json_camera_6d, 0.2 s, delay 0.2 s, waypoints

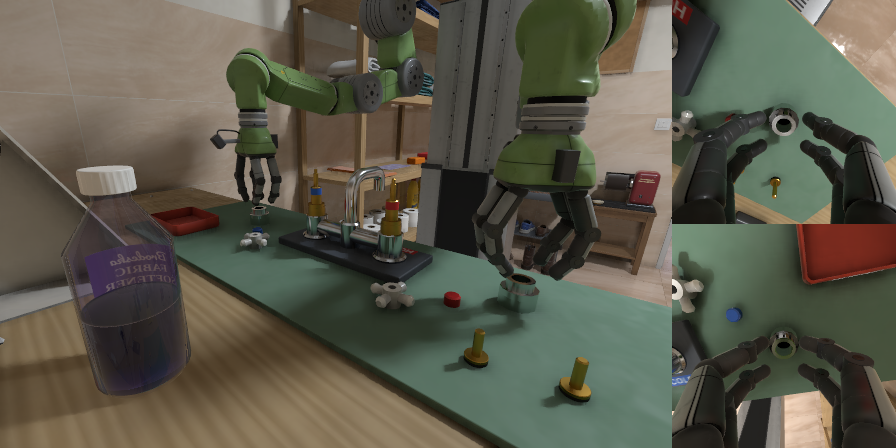R -173 -61 723, 0 95 30, -64 -23 73, 32, tips 19 -23 145, 18 25 145, -18 24 146, -18 -24 145. L 229 44 394, -1 95 30, 100 3 -9, 40, tips 19 28 147, 18 -28 147, -18 -28 147, -18 28 147. Base. Camera 228, 0 -95 -30
{"right": {"position": [-0.173, -0.061, 0.723], "rotation": [-0.764, 0.189, -0.616, -0.645, -0.229, 0.729], "gripper": 0.032, "thumb": [0.019, -0.023, 0.145], "index": [0.018, 0.025, 0.145], "middle": [-0.018, 0.024, 0.146], "ring": [-0.018, -0.024, 0.145]}, "left": {"position": [0.229, 0.044, 0.394], "rotation": [0.092, -0.297, 0.951, 0.996, 0.033, -0.086], "gripper": 0.040, "thumb": [0.019, 0.028, 0.147], "index": [0.018, -0.028, 0.147], "middle": [-0.018, -0.028, 0.147], "ring": [-0.018, 0.028, 0.147]}, "base": [0.000, 0.000, 0.000]}

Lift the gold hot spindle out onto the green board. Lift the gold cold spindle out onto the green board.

{"right": {"position": [-0.151, -0.138, 0.683], "rotation": [-0.781, 0.187, -0.596, -0.624, -0.234, 0.745], "gripper": 0.037, "thumb": [0.018, -0.026, 0.146], "index": [0.018, 0.027, 0.146], "middle": [-0.018, 0.027, 0.147], "ring": [-0.018, -0.027, 0.146]}, "left": {"position": [0.207, -0.043, 0.382], "rotation": [0.294, -0.289, 0.911, 0.956, 0.087, -0.281], "gripper": 0.039, "thumb": [0.019, 0.028, 0.147], "index": [0.018, -0.027, 0.147], "middle": [-0.018, -0.027, 0.147], "ring": [-0.018, 0.028, 0.146]}, "base": [0.000, 0.000, 0.000]}
